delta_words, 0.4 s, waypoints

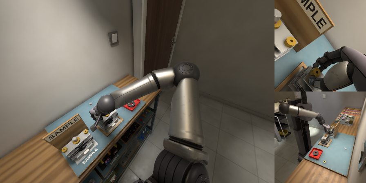R -203 462 287, 0 100 0, -85 0 53, 17, tips 12 25 104, 20 54 105, 5 54 106, -8 34 55. Base. Camera 583, 0 67 74, 100 0 0

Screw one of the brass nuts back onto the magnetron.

R left 1 near 1 cw 25 tipright 1 close 17t501506499i499496499m500495498r500500498 B500500500
